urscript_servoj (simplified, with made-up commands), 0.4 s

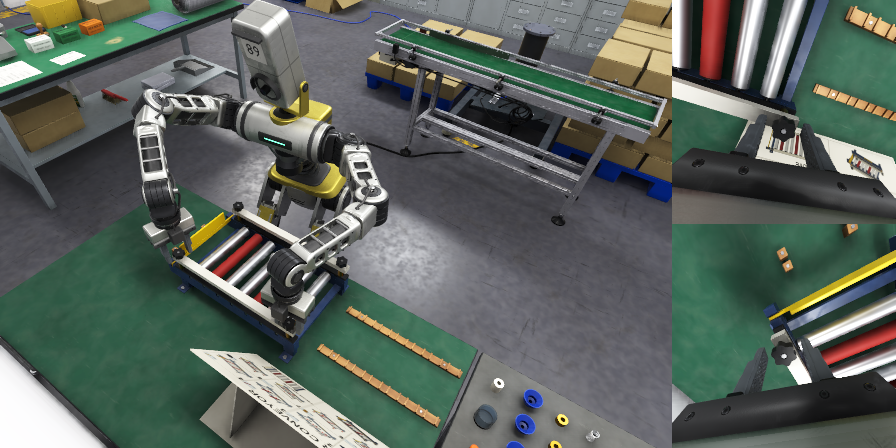R joints 120 7 -126 68 -50 76 158, 524 -53 137, 0 0 -100, -93 38 0, 47. L joints 103 37 -98 55 -81 95 -164, 573 314 138, 0 -1 -100, 3 100 -1, 48. Torso joints 292. Base. Camera 1011 601 997, -65 -27 -71, -43 90 5
right: servoj([2.0864, 0.1307, -2.2001, 1.1824, -0.8684, 1.3239, 2.7529])
right: rq_move(145)
left: servoj([1.7890, 0.6458, -1.7138, 0.9650, -1.4141, 1.6583, -2.8584])
left: rq_move(144)
set_torso([0.292])
set_base([0.000, 0.000, 0.0000])

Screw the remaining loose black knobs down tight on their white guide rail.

right: servoj([2.1263, 0.1438, -2.1683, 1.1623, -0.8573, 1.3917, 2.6737])
left: servoj([1.8403, 0.6485, -1.7028, 0.9649, -1.4052, 1.7150, -2.7945])
set_base([0.000, 0.000, -0.0001])
